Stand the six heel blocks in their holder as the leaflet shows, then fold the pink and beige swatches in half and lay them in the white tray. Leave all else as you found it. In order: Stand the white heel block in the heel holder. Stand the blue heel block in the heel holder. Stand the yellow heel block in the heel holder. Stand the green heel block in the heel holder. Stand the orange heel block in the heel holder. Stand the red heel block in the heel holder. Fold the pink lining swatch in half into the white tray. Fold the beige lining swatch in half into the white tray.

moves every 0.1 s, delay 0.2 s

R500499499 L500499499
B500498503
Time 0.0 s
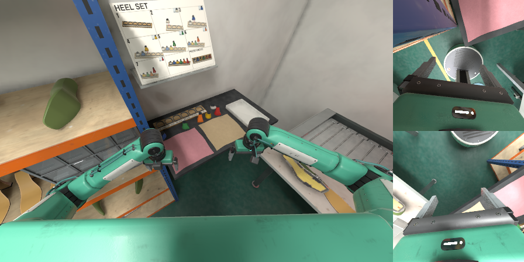C550 R558646331500600500400500499110e637604285 L463647318500600499600500501110e385628283

B502492511
B504484522
B506476532
B507469542
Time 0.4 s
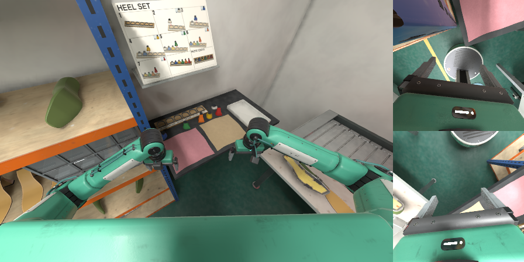C550 R559646332501600500400501499110e638604286 L464647318501600499600499500110e387628284

B509462552
B511456560
B513451567
B514447573
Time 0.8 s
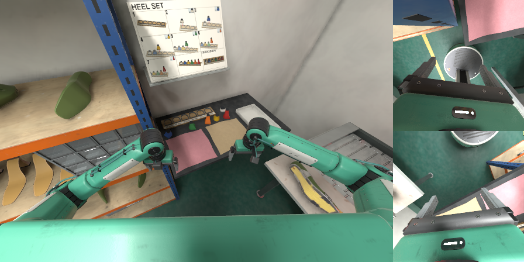C550 R558646332500600500400500499110e638604286 L464647318501600499600499500110e386628284

B515444578
B516442580
B517441582
B516441582
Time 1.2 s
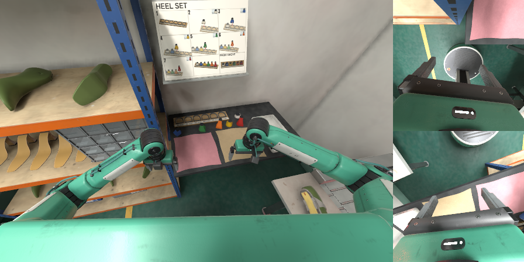C550 R558646332500600500400500499110e637604286 L464647318500600499600500501110e386628284

B516443579
B515445576
B514448572
B512453566
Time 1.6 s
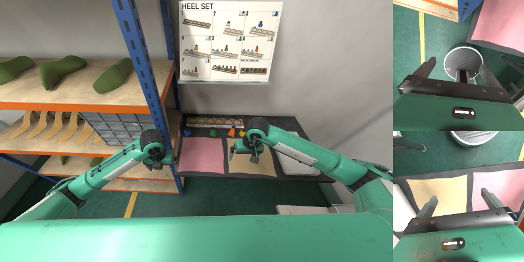C550 R558646332500600500400500499110e637604286 L463647318500600499600500501110e385628284

B511458557
B509464549
R498499499 L498500499 B507471539
B505479530
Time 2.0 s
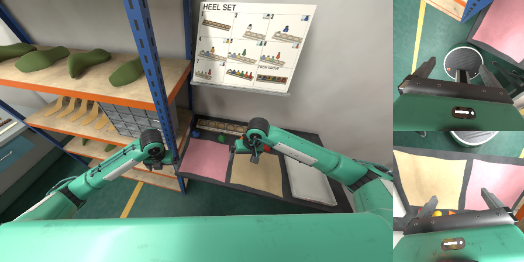C550 R558646331500600500400500499110e637604285 L463647318500600499600500500110e385628283

B503487519
B501494508
hold
hold
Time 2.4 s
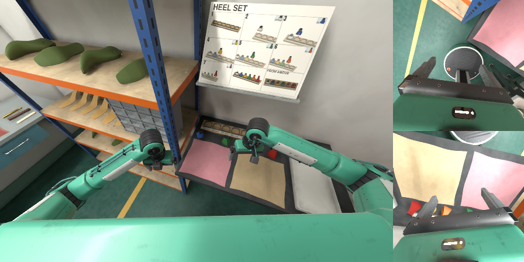C550 R558646331500600500400500499110e637604285 L463647318500600499600500501110e385628283

hold
hold
R507510498500500500460
R516522497500501500460
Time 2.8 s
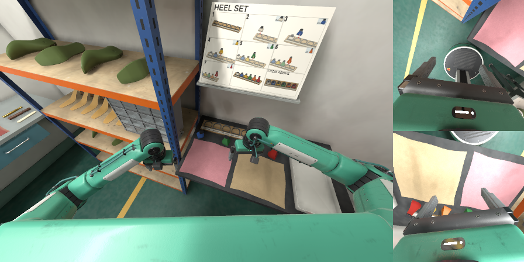C550 R558646331500600500400500499110e637604285 L463647318500600499600500501110e385628283

R527534498500503500461
R534540500499506500500
R541539504498512500500
R545533510497519500500
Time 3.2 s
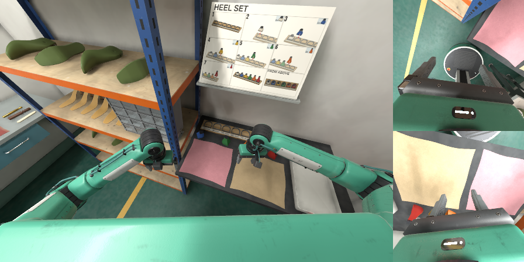C550 R568659331500600499400500504056e643603277 L463647318500600499600500500110e385628283

R548522516496527501500
R550512522495534502500
R548499527495539502500
R545490530495542503500
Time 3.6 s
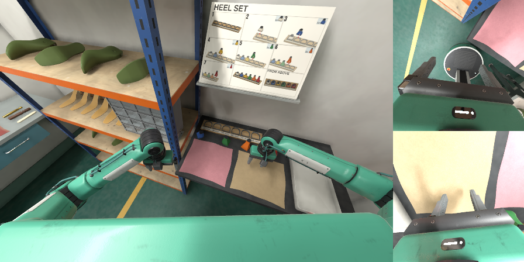C550 R588670338497600493408500540056e647599270 L463647318500600499600500500110e385628283

R541483532496543504500
R538479534496543505500
R536478535497543506500
R536480536498544507500
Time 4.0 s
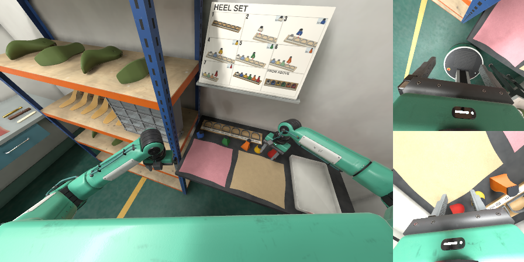C550 R607664351486599491449500586056e649596270 L463647318500600499600500500110e385628283

R537487537499544507500
R536496538500542506500
R532513535501536505500
R526527529501527504500
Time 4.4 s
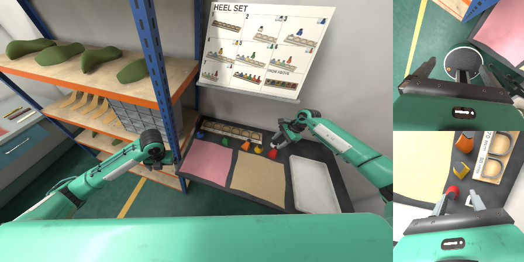C550 R623659367473596503511500599056e647596273 L463647318500600499600500500110e385628283

R515531518501516502500
R505526509
R500515502
hold
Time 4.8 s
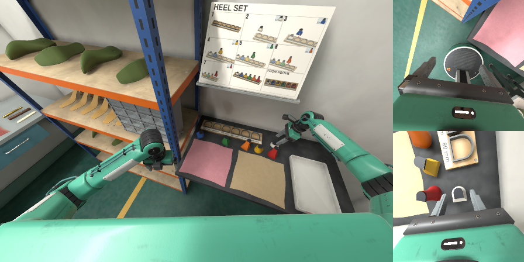C550 R630670376470595511537501593056e642602277 L463647318500600499600500500110e385628283

hold
hold
hold
hold
hold
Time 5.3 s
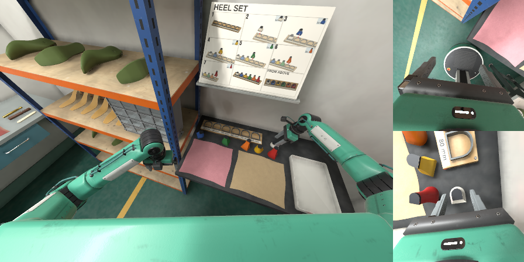C550 R631672376471595511537500593056e642602278 L463647318500600499600500500110e385628283

R498497498
hold
hold
hold
R499503496500501499500
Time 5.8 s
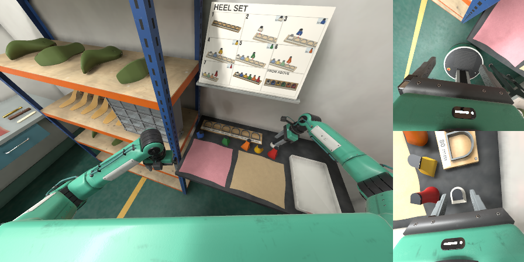C550 R630671376471595511537500593056e642602278 L463647318500600499600500500110e385628283

R499508493
R499511493500501500500
R499510497
R498506499e495507502
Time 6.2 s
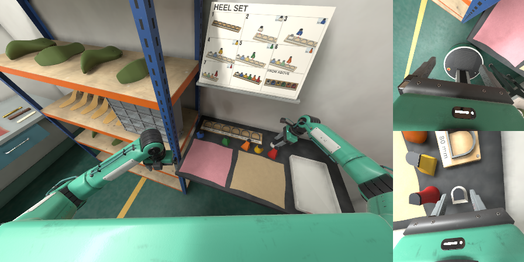C550 R630675374472595511538500593056e643603276 L463647318500600499600500501110e385628283

Re496505501
R499499499
hold
R499498499501500500460
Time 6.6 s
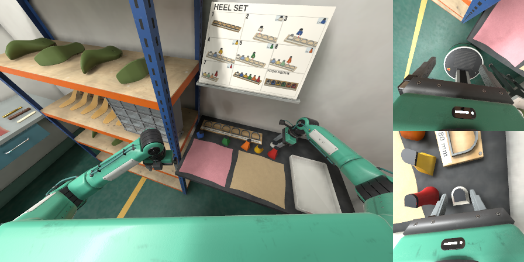C550 R630676374471595511538500592056e642605276 L463647318500600499600500500110e385628283

R499498499501500500460
R500499499500500500460
R499499499500500500490
R498497499500501499490
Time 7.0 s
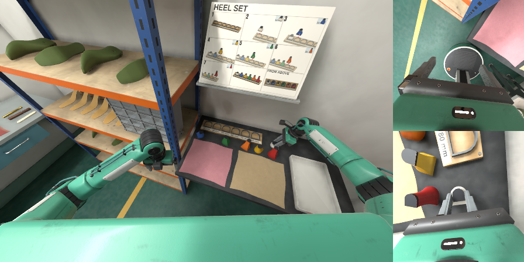C550 R630676374471595512538500592030e642605276 L463647318500600499600500500110e385628283

R493490501500503499490
R486481503500507500500
R470475506500514500500
R457474510500520500500
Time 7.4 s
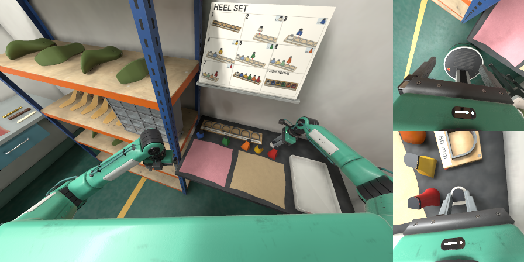C550 R627673375472595513543500590030e642604275 L463647318500600499600500501110e385628283

R448479516500524500500
R447483521500525501500
R446487524500525501500
R447490525500525500500
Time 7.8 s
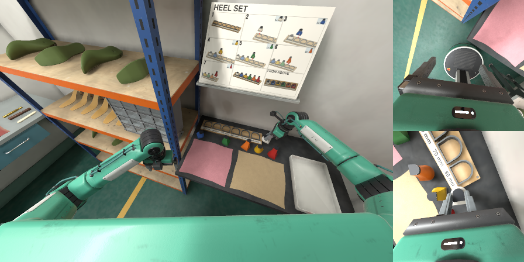C550 R608664382478595521569500572030e640605279 L463647318500600499600500501110e385628283

R447491526501525500500e467518530
R448492526501524500500e462517532
R448493526500524500500
R448494527500524500500
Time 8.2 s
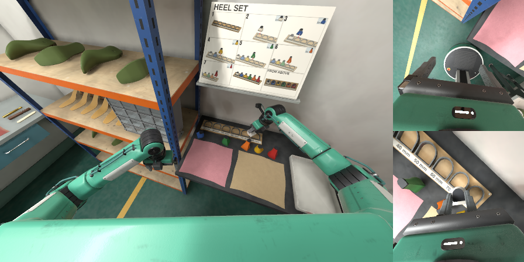C550 R586661393487595528590500543030e627612291 L463647318500600499600500500110e385628283

R448496526500523500500
R448498525501522500500
R448500525501522499500
R448503524500521500500
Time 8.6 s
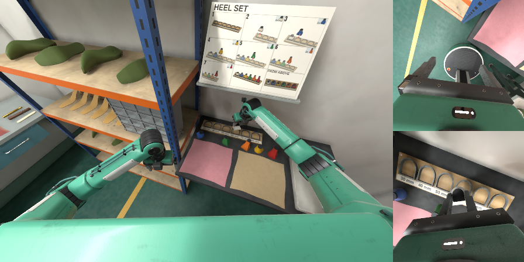C550 R564660405497595531599500510030e608615305 L463647318500600499600500500110e385628283

R447506522500519500500
R446509520500518500500e447483530
R448511519501516500500e449476530
R453513517501513500500e448475526
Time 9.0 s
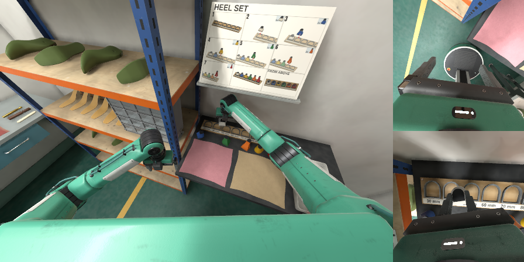C550 R542663415506595530598500481030e585612318 L464647318500600499600500500110e386628283

R463513512500509500500e452482517
R475509507500506500500
R488505502
hold
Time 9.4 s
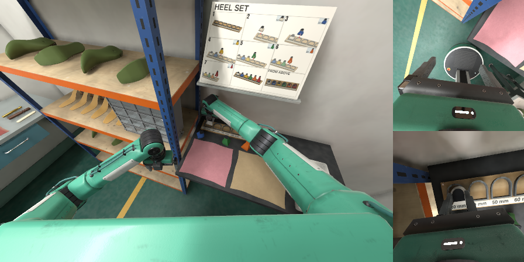C550 R526668421511595529594499467030e567604325 L464647317500600499600500500110e386628283

hold
hold
hold
R501499499
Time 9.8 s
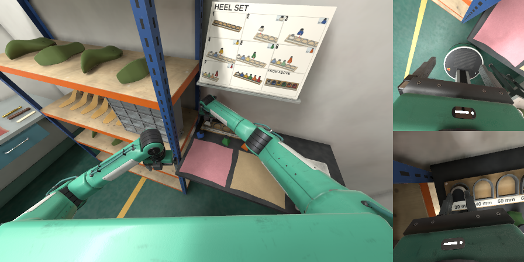C550 R525669421511595529594500467030e566604325 L464647318500600499600500500110e386628283

R502499499
hold
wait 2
R502504499
R504509500501500501500
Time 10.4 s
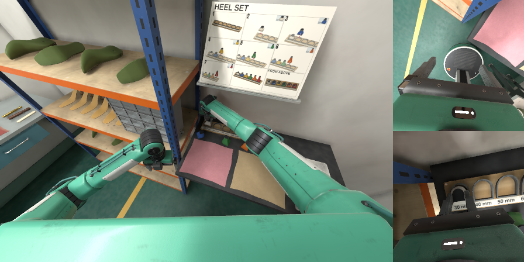C550 R525669422511595529594500467030e566604325 L464647318500600499600500500110e386628283

R503510499
R502508499
R501505499
hold
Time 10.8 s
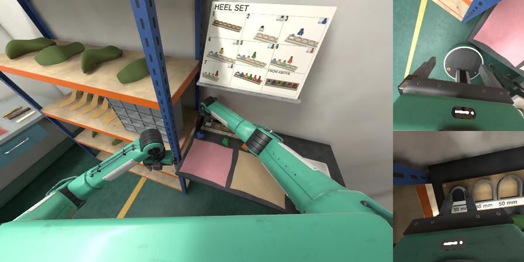C550 R526673422510595530594501467030e565605325 L464647317500600499600500500110e386628283

hold
hold
R501500498500500500526
hold
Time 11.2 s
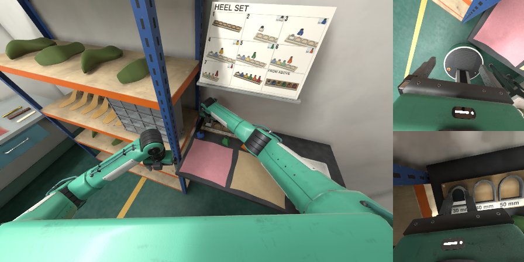C550 R526673422510595530594500466030e565605325 L464647318500600499600500500110e386628283

hold
hold
R500493498500499500500
R499483497
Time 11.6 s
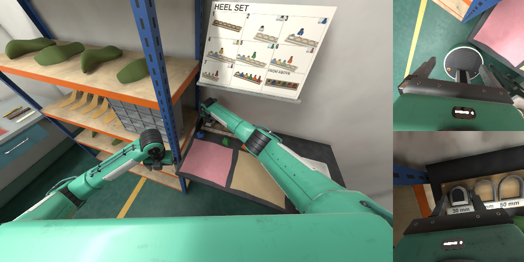C550 R526674422510595530594500467056e565605325 L464647318500600499600500500110e386628283

R493477487498492501500
R483480471495482501500
R476487458493474501500
R473494454493472501500
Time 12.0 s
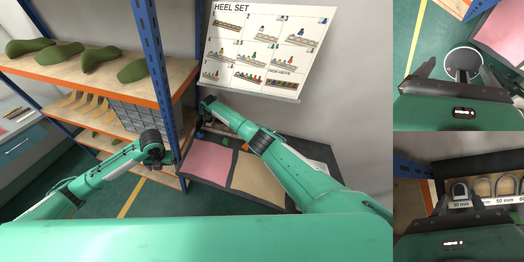C550 R523667416506596527598500479056e572606324 L464647317501600499600499500110e386628283

R477500459493475500500
R482504469494481500500
R489504481496488500500
hold
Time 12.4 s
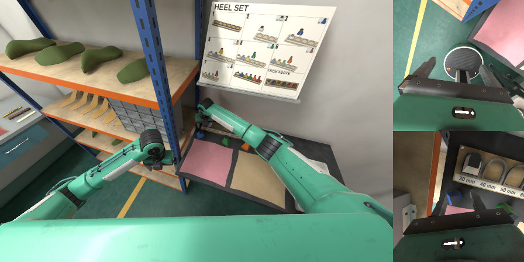C550 R513666401497598519599500514056e577610321 L464647318500600499600500501110e386628283

hold
R500499499
hold
hold
R501507498
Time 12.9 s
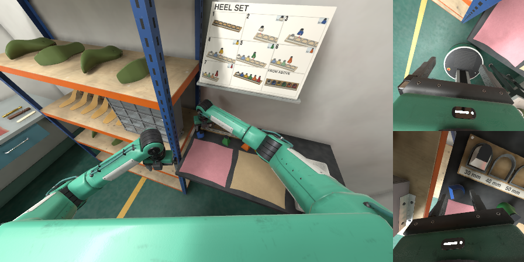C550 R511667399497598517598500518056e577610321 L464647318500600499600500501110e386628283

R501515496
R500519496
R500516497
R500509497
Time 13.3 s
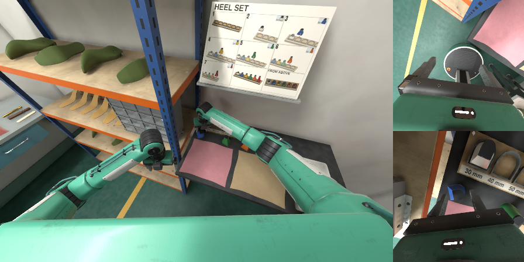C550 R511672398497598517598500518056e576612320 L464647318500600499600500500110e386628283

hold
R501499499
hold
R501499499500500500460
R500499499500500500460
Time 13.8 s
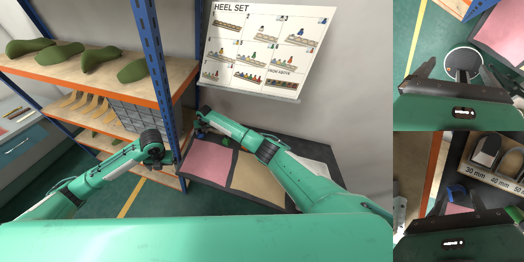C550 R511675397497598517598500518056e576613319 L464647318500600499600500500110e386628283

R500499499500500500460
R501499499500500500490
R502498499500499500490
R505491497500494499490
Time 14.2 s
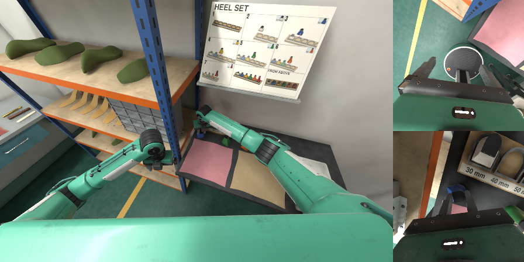C550 R511674397497598517598500518031e576613319 L464647318500600499600500500110e386628283

R509482498500487499500
R518471507500474500500
R528466517500463501500e520479509
R537473526500458501500e516477509
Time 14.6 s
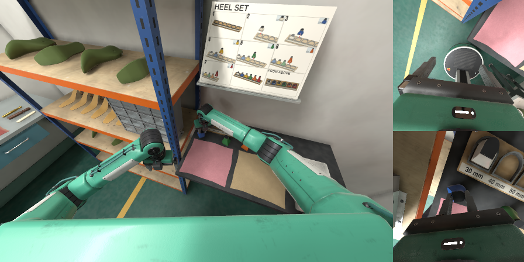C550 R514670397495599516595499531031e582609320 L464647318501600499600499500110e386628283

R542486530500458500500e508478510
R543501531501463500500
R540511529501469500500
R532514522501477500500
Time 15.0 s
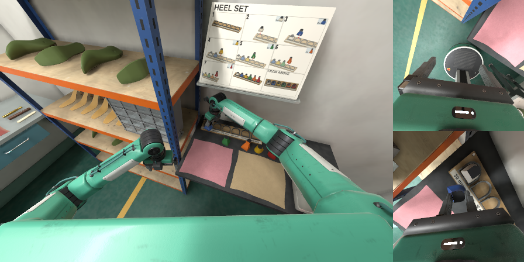C550 R529661409486599510561500579031e586601324 L464647318500600499600500501110e386628283

R522511515501484500500
R511506507501492499500
R503501501
hold
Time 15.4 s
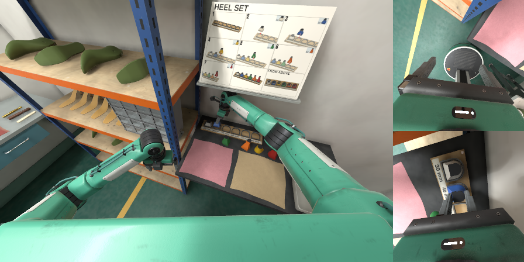C550 R542667417483598506535500594031e582598327 L464647317500600499600500500110e386628283

hold
R501503496499502501500
R500508494499503501500
R500510495500502501500
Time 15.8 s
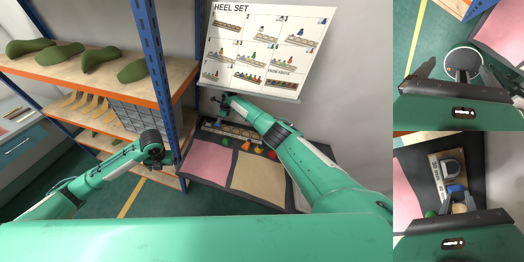C550 R542667417484598506534500594031e582598327 L464647317500600499600500500110e386628283

R500509497
R500505498
hold
hold
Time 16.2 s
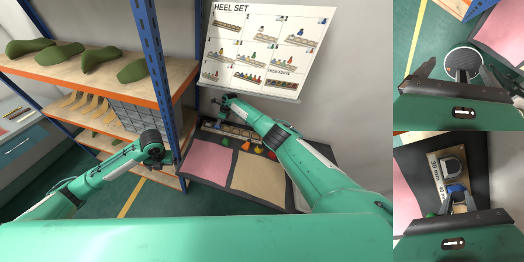C550 R542671416483598506537501593031e581600326 L464647318500600499600500500110e386628283

R500499499
hold
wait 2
R501499498500500500525
hold
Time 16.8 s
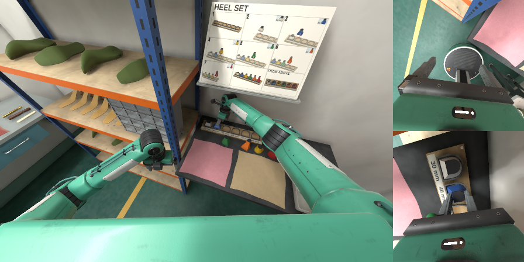C550 R542671416483598506537501593031e581600326 L464647318500600499600500500110e386628283

hold
hold
hold
R501491497
R503481495501499500500
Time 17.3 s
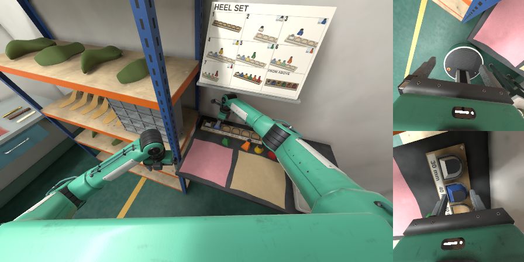C550 R542672416483598506537501593056e581600326 L464647318500600499600500500110e386628283

R512478482501494501500
R523483464501489503500
R531488452501485504500
R533490448500483504500
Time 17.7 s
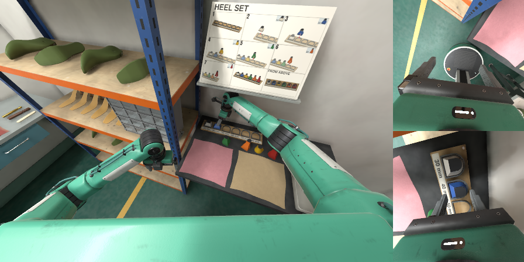C550 R545665411482598506531500595056e597601321 L464647317501600499600499500110e386628282

R532493447500481505500
R531495447499479506500
R532498447499477506500
R532500446499475506500
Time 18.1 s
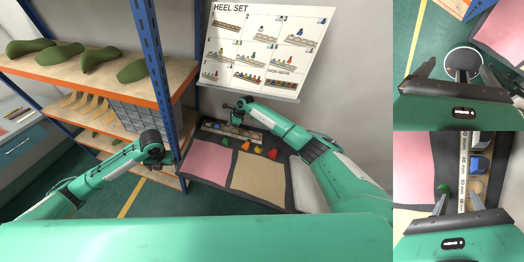C550 R558662390475597502507500600056e620602306 L463647318500600499600500500110e385628283

R533502445498473506500
R534502447498472507500
R539503454497472507500
R546504463496472506500
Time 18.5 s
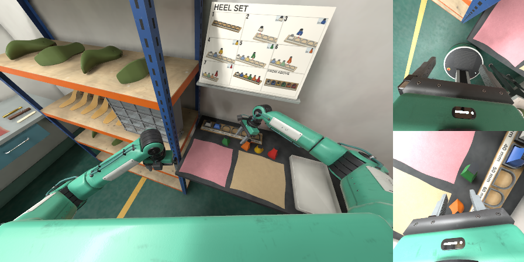C550 R571662368468594490470500595056e636600291 L463647318500600499600500500110e385628283

R550503484497477505500
R550502507497484503500
R540500520498492501500
R526500521499497500500
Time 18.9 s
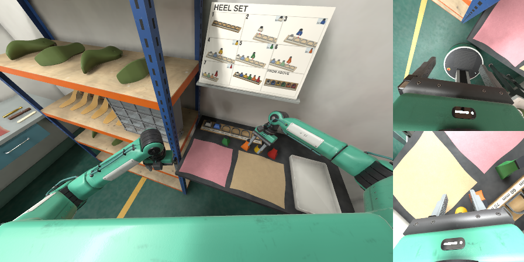C550 R591663357467591475438499579056e641596286 L463647318500600499600500501110e385628283

R513499514
hold
hold
R499499499
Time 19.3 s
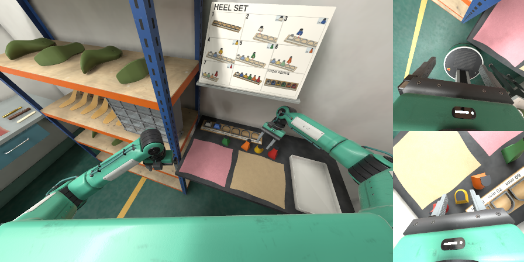C550 R601664364467590472435500576056e638596290 L463647318500600499600500500110e385628283

hold
R499506500
R499514500
R499519501501501500500
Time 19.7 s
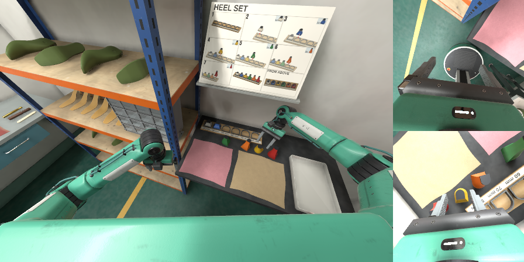C550 R601664364468590472435500576056e638596290 L463647318500600499600500500110e385628283

R499519501
R500513500
hold
hold
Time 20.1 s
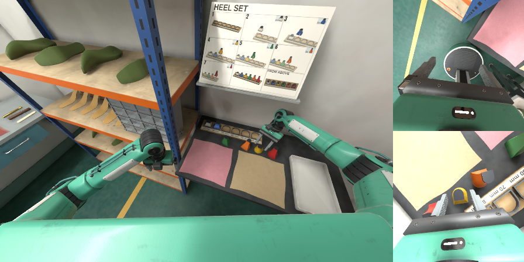C550 R601672365467590473435500576056e636599291 L463647318500600499600500500110e385628283

hold
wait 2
R498498499
hold
hold
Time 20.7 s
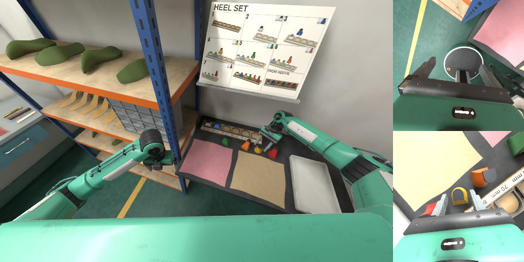C550 R601672365467591473435500576056e636599291 L463647318500600499600500500110e385628283

hold
R499499499500500500460
R499499499500500499460
R499499499500500499460
R499499499500500500490
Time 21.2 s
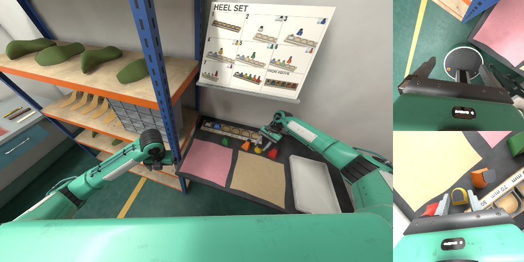C550 R601672365468591473435500576028e636599291 L463647318500600499600500500110e385628283

R498496498500502500490
R494488494500506500490
R487480488500514500500
R476475479500528500500
